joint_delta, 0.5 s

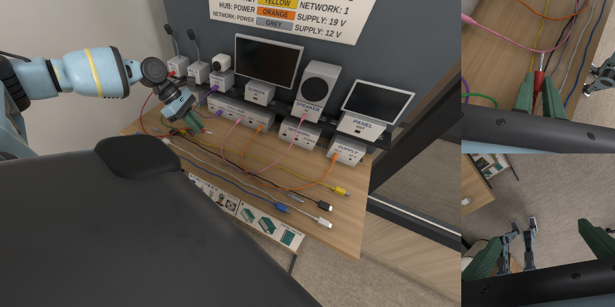R joints 152 56 -103 113 114 -98 56, 433 -276 307, 0 0 -100, 0 -100 0, 110. L joints 118 92 -105 101 120 -58 -68, 433 459 91, 25 -52 -82, -90 -44 0, 14. Torso joints 396. Base. Head 44 50. Camera 173 54 515, 46 45 -77, 70 -71 0

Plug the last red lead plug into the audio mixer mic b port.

R502500501499501498500500 L593598507507432472677486 T499 B500500500 E499500
